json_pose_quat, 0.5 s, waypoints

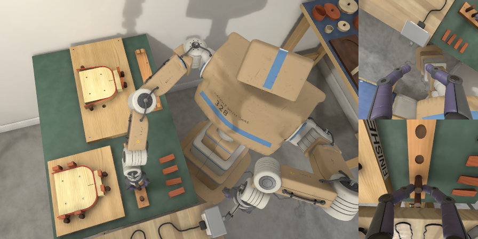R 528 -143 61, 11 17 -98, -84 54 0, 13, tips 0 -15 145, 0 15 146. L 361 191 333, 0 0 -100, 0 -100 0, 32, tips 0 24 146, 0 -24 147. Base. Camera 604 61 1327, -33 -21 -92, -65 76 6
{"right": {"position": [0.528, -0.143, 0.061], "rotation": [0.091, -0.475, 0.874, 0.049], "gripper": 0.013, "thumb": [0.000, -0.015, 0.145], "index": [0.000, 0.015, 0.146]}, "left": {"position": [0.361, 0.191, 0.333], "rotation": [0.000, 1.000, 0.000, -0.001], "gripper": 0.032, "thumb": [0.000, 0.024, 0.146], "index": [0.000, -0.024, 0.147]}, "base": [0.000, 0.000, 0.000]}

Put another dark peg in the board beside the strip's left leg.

{"right": {"position": [0.525, -0.149, 0.098], "rotation": [0.093, -0.475, 0.874, 0.049], "gripper": 0.000, "thumb": [0.000, 0.003, 0.137], "index": [0.000, -0.012, 0.133]}, "left": {"rotation": [0.000, 1.000, 0.000, 0.000], "thumb": [0.000, 0.025, 0.147]}, "base": [0.000, 0.000, 0.001]}
